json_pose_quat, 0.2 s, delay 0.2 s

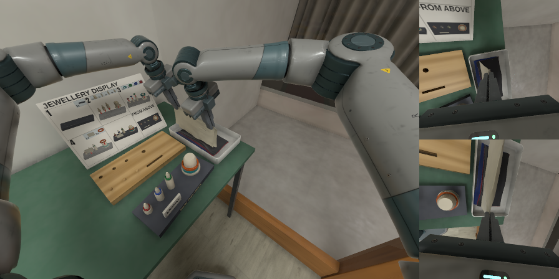R 625 66 186, 28 -19 -94, 78 -53 34, 2. L 746 237 189, 29 -19 -94, 78 -52 34, 2. Base. Head 7 43. Camera 139 12 567, 72 9 -68, 12 -99 0
{"right": {"position": [0.625, 0.066, 0.186], "rotation": [0.153, 0.870, 0.462, 0.082], "gripper": 0.002}, "left": {"position": [0.746, 0.237, 0.189], "rotation": [0.152, 0.869, 0.464, 0.084], "gripper": 0.002}, "base": [0.000, 0.000, 0.000], "head": [0.118, 0.749]}

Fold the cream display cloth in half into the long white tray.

{"right": {"position": [0.626, 0.066, 0.182], "gripper": 0.003}, "left": {"position": [0.746, 0.237, 0.185], "gripper": 0.003}}
